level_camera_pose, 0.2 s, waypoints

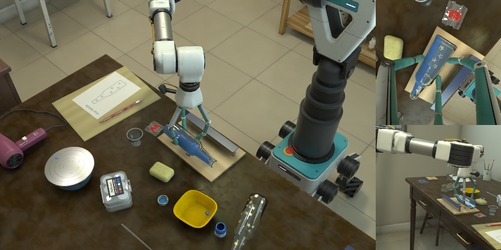R -35 1039 901, -7 100 -6, 72 9 69, 61, tips 0 -46 199, 27 17 199, -29 17 199. Camera 1087, -2 74 67, 100 3 0
R491760475493600494572509569061t500500500i500500500m500500500

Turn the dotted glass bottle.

R491759475507600507572491569046t500514498i493487497m503492499
